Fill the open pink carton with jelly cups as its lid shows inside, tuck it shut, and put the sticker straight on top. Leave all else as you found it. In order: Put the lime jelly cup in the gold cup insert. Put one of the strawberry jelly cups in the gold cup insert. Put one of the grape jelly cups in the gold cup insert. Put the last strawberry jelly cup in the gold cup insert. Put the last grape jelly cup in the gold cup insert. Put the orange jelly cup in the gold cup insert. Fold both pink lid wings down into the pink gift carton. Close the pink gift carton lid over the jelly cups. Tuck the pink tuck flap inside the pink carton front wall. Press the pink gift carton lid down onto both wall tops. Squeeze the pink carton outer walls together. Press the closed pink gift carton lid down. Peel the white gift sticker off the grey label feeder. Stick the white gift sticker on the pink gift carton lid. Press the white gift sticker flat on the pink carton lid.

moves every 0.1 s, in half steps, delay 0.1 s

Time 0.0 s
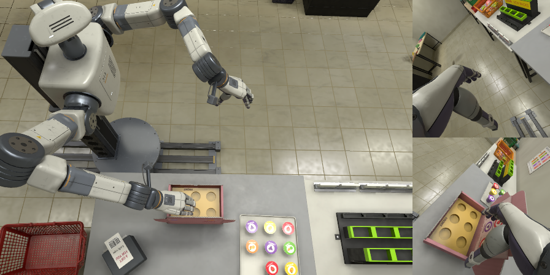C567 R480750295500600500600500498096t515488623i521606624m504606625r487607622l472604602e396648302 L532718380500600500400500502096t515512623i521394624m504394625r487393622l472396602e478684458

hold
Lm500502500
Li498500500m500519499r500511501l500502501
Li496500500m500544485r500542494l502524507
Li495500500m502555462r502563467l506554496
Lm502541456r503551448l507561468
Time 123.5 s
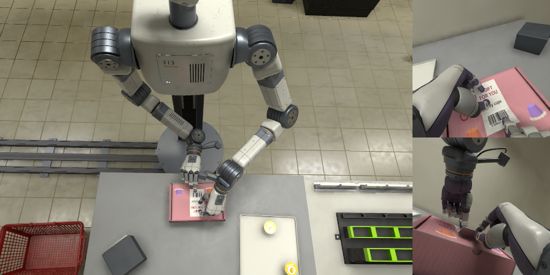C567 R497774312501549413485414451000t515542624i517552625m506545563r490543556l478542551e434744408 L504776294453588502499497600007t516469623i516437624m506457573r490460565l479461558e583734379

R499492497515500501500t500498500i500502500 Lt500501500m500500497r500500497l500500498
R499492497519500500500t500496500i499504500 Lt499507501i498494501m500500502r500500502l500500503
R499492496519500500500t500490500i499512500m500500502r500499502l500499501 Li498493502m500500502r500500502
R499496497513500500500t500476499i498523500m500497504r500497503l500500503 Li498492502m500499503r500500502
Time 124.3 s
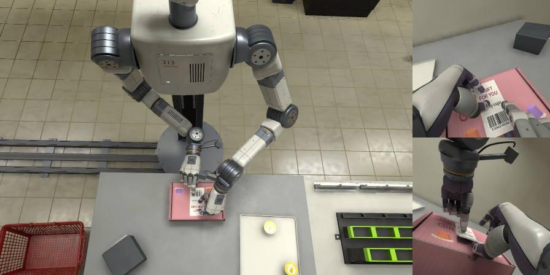C567 R497772311501561421485422439026t515518623i515575625m506543569r490541560l478540555e435743413 L503776295453588503500497600010t515473624i516438624m507457573r490460565l479461559e583734379

R500502500500500500500t501489499i500501500r500500502 L500500500500500500500
Rt501491500m500500502r500500502l500500502 Li498487503
Rr500500502 Lt500499500i498488502
Rt501494501r500500502
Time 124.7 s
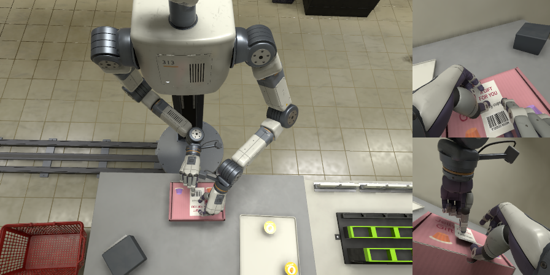C567 R496772311501561421485422440031t515513622i515577625m506543574r490541563l478539559e435743412 L503776295453588502500497600014t515473624i515432626m507456574r490460566l479461559e583734379

Rt500495501r500500502
Rt500495501 Li499495501
R502506501504500499500t500495501r500499501 Li499496500
R502508501510498501500t500495501 Li499497500
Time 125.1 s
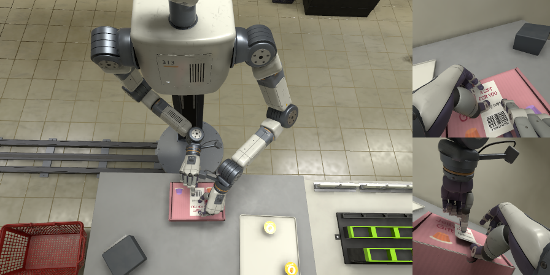C567 R497772311501561421485422440031t516514623i515577625m506543574r490541565l478539560e435743413 L503776295453588502500497600014t515472624i515430626m507456574r490460566l479461559e583734379

R503506499515498501500t500495501 Li499497500
R501504498519500500500t500495501e508498509 Li499498500
R499502496521500501500t499495501e504500501
R498500493525500502500t499495501e506500500 Li499499500
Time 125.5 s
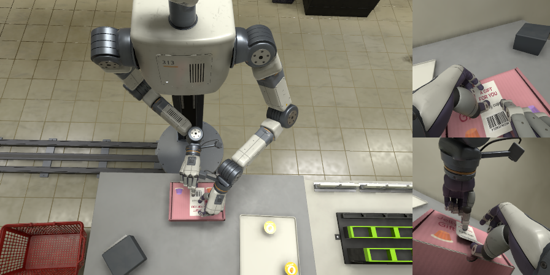C567 R497772311501568427485428433029t516516624i515577625m506543574r490540566l478539560e436743415 L503776295453588502500497600014t515472624i515431626m507456574r490460566l479461559e583734379

R499500491525500502500e509500499 Li499500500
R501500492525500500500t498496501e505500491
R499500491523500501500t498497501e501502484 Li500501500
R498498493523500501500e501504484
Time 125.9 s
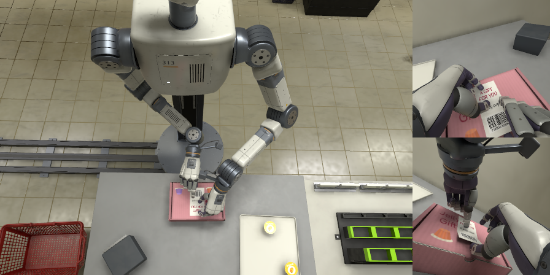C567 R497772310501579439485440422030t516515624i515577625m506543574r490540566l478539560e437743414 L503776295453588502500498600014t515472624i514431626m507456574r490460566l479461559e583734379

R497500495521500501500t499499500e503504484 Li500502500
R499500496521500501500e505504485
R500500500516500501500t500502499e501502484
R501500504515500501500t500503499e496502486 Li500502500
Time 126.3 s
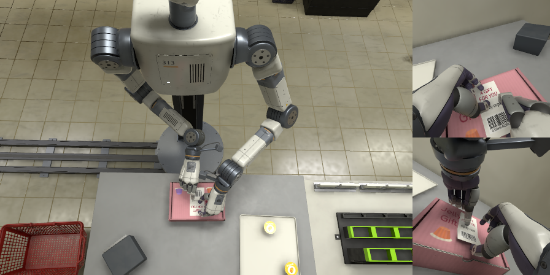C567 R496773310500587452486452413032t515513625i515577625m506543574r490540566l478539560e438744411 L503776295453588502500498600013t515472624i515432626m507457574r490460566l479461559e583734379

R501498511511500499500e491502490 Li500503500
R501498517511500499500e489502494
R504502525511500499500e496500501
R513508530513500500500e503500499
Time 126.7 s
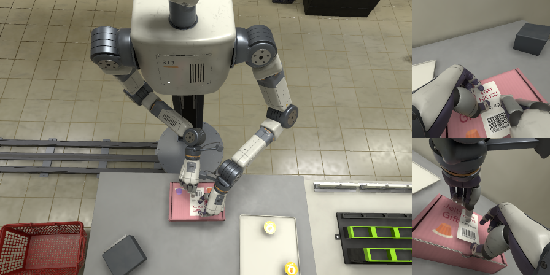C567 R496773312500591459486460409029t515516624i515577625m506543574r490540566l478539560e436744409 L503776294453588502500498600013t515472624i515433626m507457574r490460566l479461559e583734379

R518518527515500501500e500502487
R518526516512500502500e500504481 Li500502499
R508528507508500501500e501502485
R504522501
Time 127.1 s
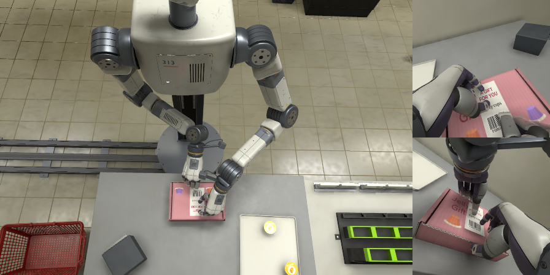C567 R499776317500595467486468406029t515516624i515577625m506543574r490540566l478539560e436744407 L503776295453588502500498600012t515472624i515434626m507457574r490460566l479461559e583734379

R500518500
R500514500
R500510500
hold
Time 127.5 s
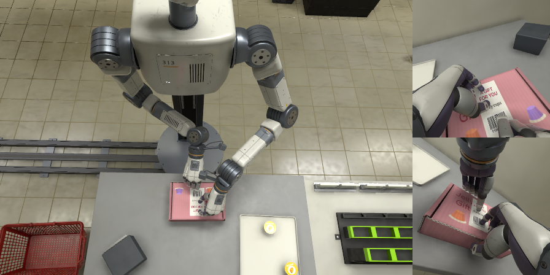C567 R500779318500595469486469406029t515516624i515577625m506543574r490540566l478539560e436744406 L503776295453588502500497600012t515472624i515435625m507457574r490460566l479461559e583734379

Li499500500
hold
Li499499500
R500504500t500493501i500507501 L501500498t500508500i499491500
R500496500i500508501 L501492498t500518500i500477500
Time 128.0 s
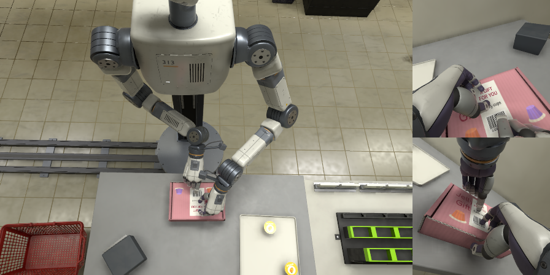C567 R500780318500595468486468406029t515516624i515577625m506543574r490540566l478539560e436744406 L503776295453588502500497600012t515473624i515435625m507457574r490460566l479461559e583734379

R496484499t500494500i500509500 L504480499i500474500
R488462504i500503500 L513462504i500483499
R473448512i500499500 L525448513i500499500
R454436525i500498500 L545436524i500505500
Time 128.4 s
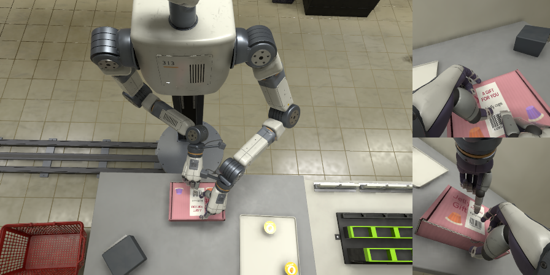C567 R498775318500595469486469406040t515509624i515586626m506543574r490540566l478539560e436744407 L505771295453588503500497600041t515490624i515410625m506456574r490460566l479461559e585733379

R435432531e447494525 L561430533
R427428535e426496507 L569428538
R432434532e430494502 L566434535
R446450522 L552450526
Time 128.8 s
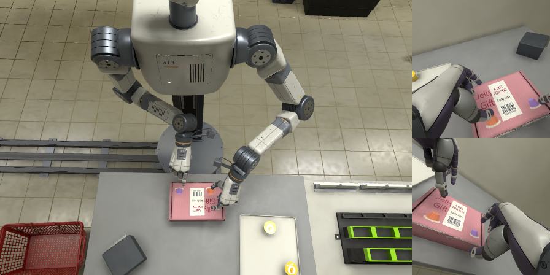C567 R486761324500595469486469406040t515509624i515584626m506543574r490540566l478539560e425743411 L517757302453588502499497600040t515491624i515415625m506456574r490460566l479461559e597726383

R465470516 L534468518
R485486508 L516484508
hold
R501500498
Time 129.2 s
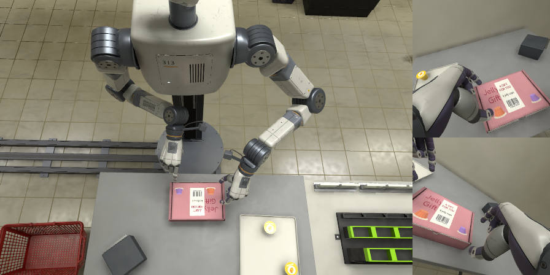C567 R479755327500595469486469406040t515509624i515584626m506543574r490540566l478539560e418742412 L523751305453588502500497600040t515491624i515415625m506456574r490460566l479461559e605719387

hold
hold
hold
hold
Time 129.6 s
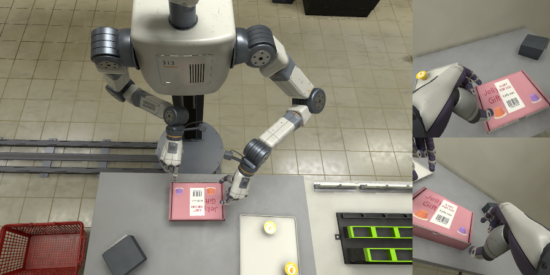C567 R479755327500595469486469406040t515509624i515584626m506543574r490540566l478539560e418742412 L523751305453588503500497600040t515491624i515415625m506456574r490460566l479461559e605719386

hold
hold
hold
hold
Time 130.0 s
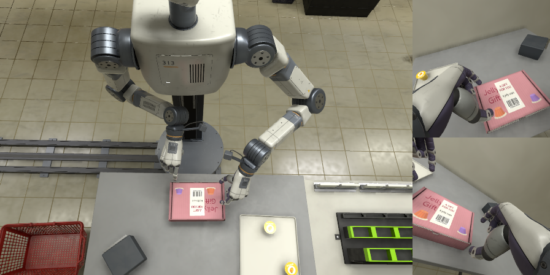C567 R480755327500595469486469406040t515509624i515584626m506543574r490540566l478539560e418742412 L523751305453588503500497600040t515491624i515415625m506456574r490460566l479461559e605719386

hold
hold
hold
hold
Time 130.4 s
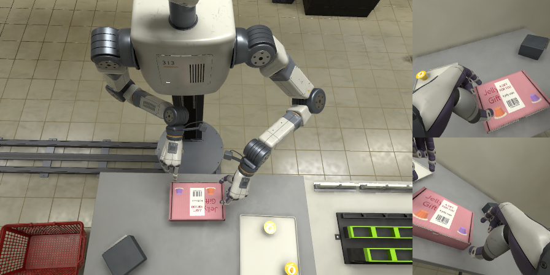C567 R480755327500595469486469406040t515509624i515584626m506543574r490540566l478539560e418742412 L523751305453588503500497600040t515491624i515415625m506456574r490460566l479461559e605719386

done
